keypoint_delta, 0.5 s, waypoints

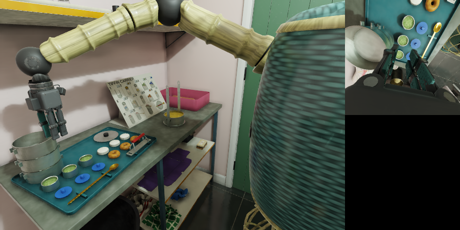R -413 273 562, 1 100 0, 89 -1 -45, 30. Base. Camera 471, -1 37 93, 100 3 0

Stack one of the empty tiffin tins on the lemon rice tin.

R452508495498500500498501500 B500500500
